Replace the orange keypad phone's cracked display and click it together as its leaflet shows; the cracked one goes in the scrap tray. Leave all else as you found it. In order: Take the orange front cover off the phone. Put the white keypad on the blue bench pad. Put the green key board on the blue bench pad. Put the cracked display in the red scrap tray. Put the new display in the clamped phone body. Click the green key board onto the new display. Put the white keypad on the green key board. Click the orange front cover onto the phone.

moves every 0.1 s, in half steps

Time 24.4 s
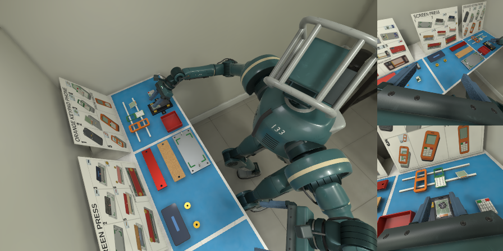C559 R434733426428560465456499590044e542717467 L537663264423561518529509595110e616691228

R526504513
R515504507
R505504504
R500504500
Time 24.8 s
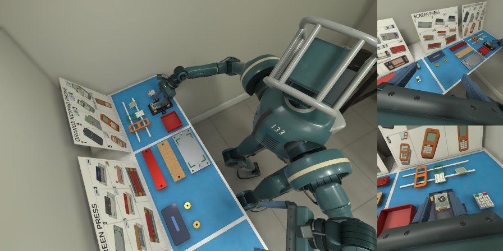C559 R437734427428560464455500589044e546716469 L537663264423561518529509595110e616691228

hold
hold
hold
R495512496
R491524494
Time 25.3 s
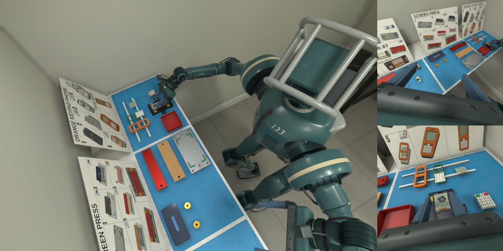C559 R436736427428560464455500589044e546716469 L537663264423561518529509595110e616691228

R491526494
R493520497500498500500
R497510500
R499506498
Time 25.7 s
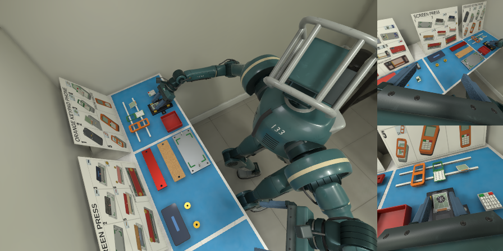C559 R435740426429560464454500589044e545718467 L537663264423561518529509595110e616691228

hold
hold
R500500500500500500486
hold
